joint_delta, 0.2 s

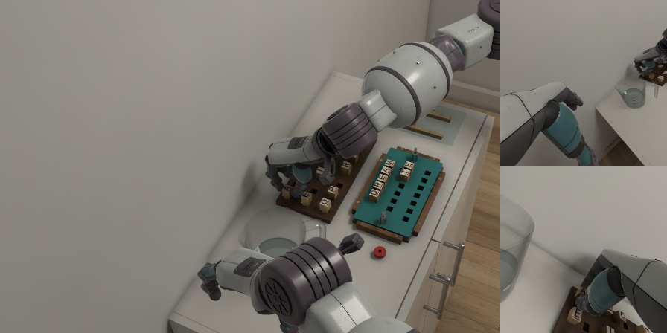R joints 124 13 -90 96 48 -77 76, 787 198 46, 7 2 -100, 98 21 8, 5, tips 21 40 154, 24 76 155, 8 54 93. L joints 90 109 -30 115 101 -71 16, 537 570 308, 0 1 -100, -100 0 0, 119, tips 22 14 152, 30 -130 154, 6 -130 154. Torso joints 277. Camera 138 923 1242, 48 -45 -75, -76 -64 -9

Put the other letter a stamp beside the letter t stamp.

R506500508501508493495495t500505499i500497499m500500499
